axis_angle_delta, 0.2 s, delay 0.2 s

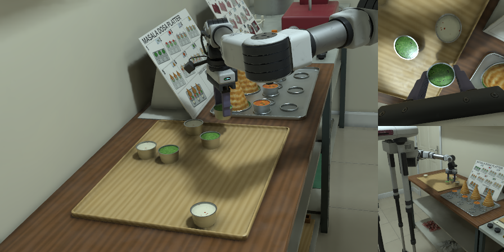R 654 -21 80, 1 0 -100, 57 -82 1, 54. Base. Camera 267 1252 631, 33 -85 -41, -94 -32 -10

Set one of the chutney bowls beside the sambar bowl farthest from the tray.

position: -1.3 -3.3 0.1; rotation: -0.01 -0.01 -1.00 4.4; gripper: 5.1
base: 0.0 0.0 0.0
